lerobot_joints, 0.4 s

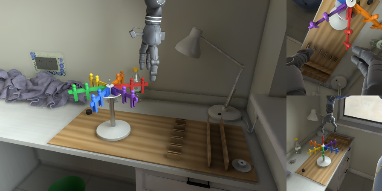R joints 113 60 -122 108 -70 10 110, 711 -433 314, 2 9 -100, 90 44 6, 105, tips 0 -68 177, 15 59 178, -15 61 179. Torso joints 849. Base. Camera -56 -615 558, 88 24 -41, 25 -97 -1
{"j1.pos": 113.2, "j2.pos": 60.1, "j3.pos": -122.2, "j4.pos": 107.8, "j5.pos": -70.4, "j6.pos": 9.6, "j7.pos": 109.8, "grip.pos": 69, "thumb_x.pos": 0.0, "thumb_y.pos": -68.0, "thumb_z.pos": 177.2, "index_x.pos": 15.2, "index_y.pos": 58.7, "index_z.pos": 178.3, "middle_x.pos": -15.2, "middle_y.pos": 61.3, "middle_z.pos": 178.7, "t1.pos": 849.4, "forward.pos": 0.0, "left.pos": 0.0, "turn_left.pos": 0.0}

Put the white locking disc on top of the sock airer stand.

{"j1.pos": 113.2, "j2.pos": 65.0, "j3.pos": -123.7, "j4.pos": 107.0, "j5.pos": -71.9, "j6.pos": 7.1, "j7.pos": 109.8, "grip.pos": 49, "thumb_x.pos": 0.0, "thumb_y.pos": -53.9, "thumb_z.pos": 177.2, "index_x.pos": 15.2, "index_y.pos": 39.7, "index_z.pos": 168.3, "middle_x.pos": -15.2, "middle_y.pos": 44.2, "middle_z.pos": 174.6, "t1.pos": 849.7, "forward.pos": 0.0, "left.pos": 0.0, "turn_left.pos": 0.0}
